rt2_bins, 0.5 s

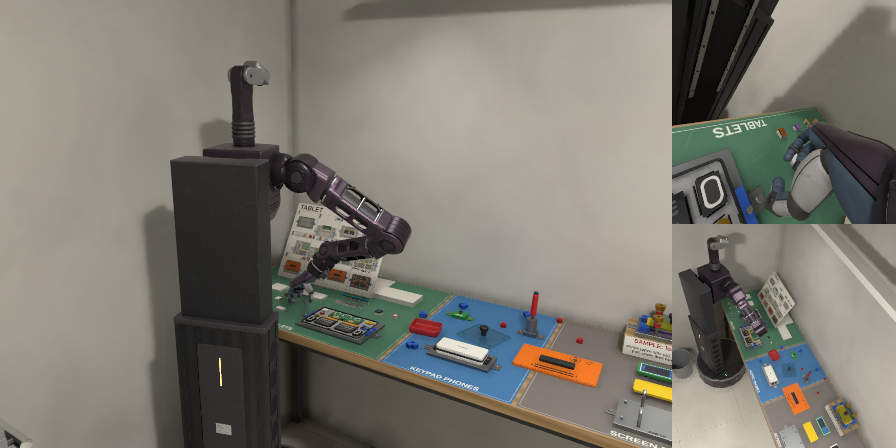R 190 -114 37, 0 2 -100, -12 99 2, 13, tips 15 22 91, 14 57 92, 5 36 62, -8 34 55, -18 32 50. Base. Camera -1351 -612 754, 94 23 -27, 24 -97 1

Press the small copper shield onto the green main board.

0 115 194 113 131 128 52 215 128 128 128 128 128 128 128 128 128 128 128 128 128 128 128 128 128 128
